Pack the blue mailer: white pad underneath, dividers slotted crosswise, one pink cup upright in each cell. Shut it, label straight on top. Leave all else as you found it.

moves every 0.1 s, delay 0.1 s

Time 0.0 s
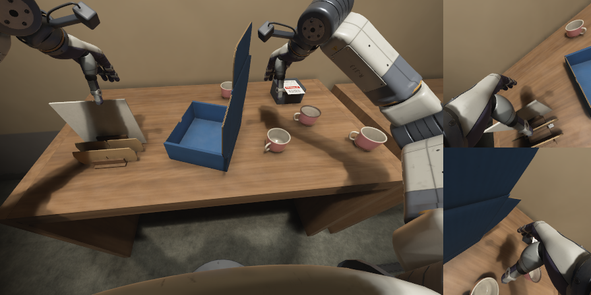C549 R539567371500600500489500599096t515488623i521606624m504606625r487607622l472604602e605558310 L420558352500600500511500401096t515512623i521394624m504394625r487393622l472396602e372552277

hold
R500498500 L500498500
R500493500e500493500 L500493500e500493500
R500486500e500486500 L500486500e500486500
R500479500e500480500 L500479500e500480500
R500474499e499476501 L500474500e500477502
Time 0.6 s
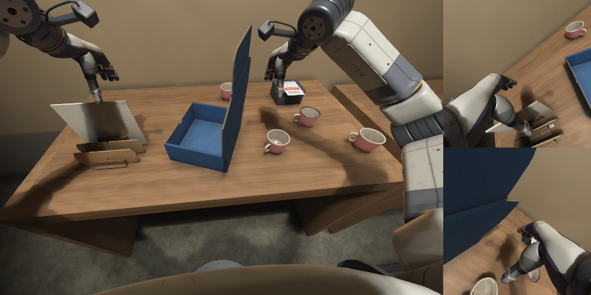C549 R539566371500600500489500599096t515488623i521606624m504606625r487607622l472604602e605557310 L420557352500600500511500401096t515512623i521394624m504394625r487393622l472396602e372551277

R500474500e499475501 L500474500e501476501
R500478500e499479501 L500478500e500479501
R500482500e500482500 L500482500e500482500
R500482500e500482500 L500482500e500482500
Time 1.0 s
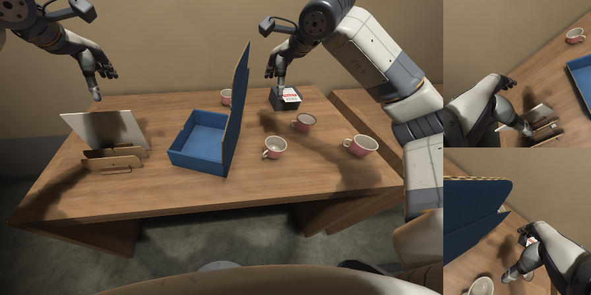C549 R539565371500600500489500599096t515488623i521606624m504606625r487607622l472604602e604556310 L420556352500600500511500401096t515512623i521394624m504394625r487393622l472396602e372550278

R500483500e500482500 L500483500e500482500
R500482500e500482500 L500482500e500482500
R500482500e500482500 L500482500e500482500
R500482500e500483500 L500482500e500482500
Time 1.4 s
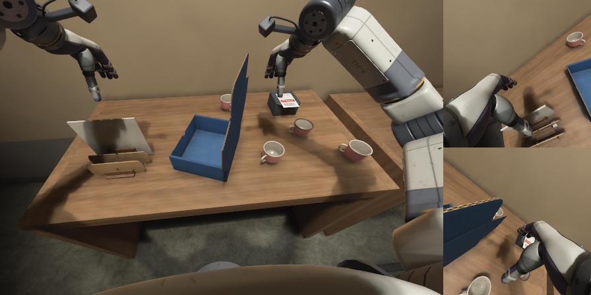C549 R539565371500600500489500599096t515488623i521606624m504606625r487607622l472604602e604556310 L420556352500600500511500401096t515512623i521394624m504394625r487393622l472396602e372550278

R500483500e500483500 L500483500e500483500
R500483500e500482500 L500483500e500483500
R500484500e500483500 L500484500e500483500
R500483500e500484500 L500484500e500483500
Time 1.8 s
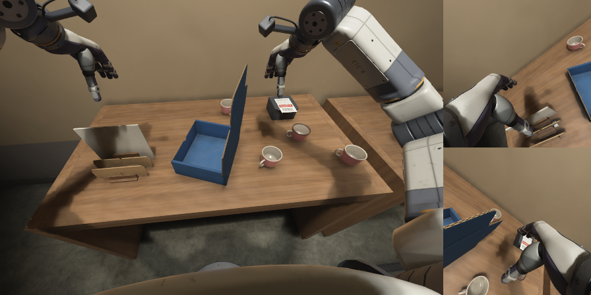C549 R539565371500600500489500599096t515488623i521606624m504606625r487607622l472604602e605556310 L420556352500600500511500401096t515512623i521394624m504394625r487393622l472396602e372550278

R500483500e500483500 L500483500e500483500
R500484500e500483500 L500484500e499483500
R500488500e502484498 L500488500e498484498
L500494500
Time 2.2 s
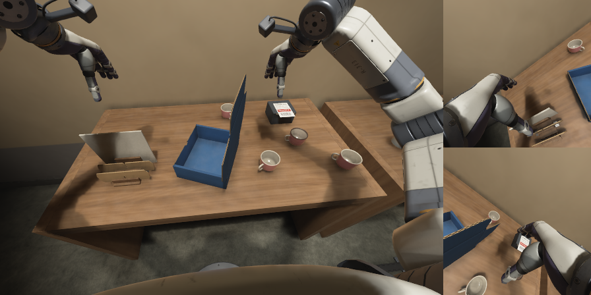C549 R539565371500600500489500599096t515488623i521606624m504606625r487607622l472604602e605557310 L420557352500600500511500401096t515512623i521394624m504394625r487393622l472396602e372551277

hold
hold
hold
L500499500
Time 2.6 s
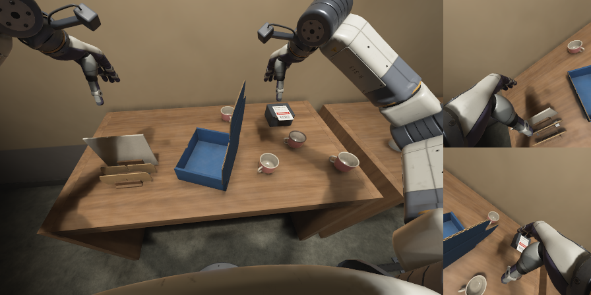C549 R539567371500600500489500599096t515488623i521606624m504606625r487607622l472604602e605558310 L420558352500600500511500401096t515512623i521394624m504394625r487393622l472396602e372553277

hold
B500505500
B500517500
B500532500
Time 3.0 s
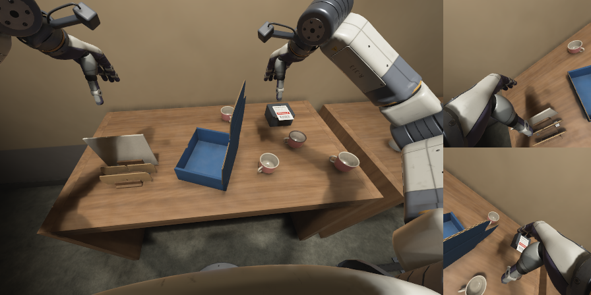C549 R539567371500600500489500599096t515488623i521606624m504606625r487607622l472604602e602558309 L419558352500600500511500401096t515512623i521394624m504394625r487393622l472396602e369553277

B500540500
B500537500
B500524500
hold
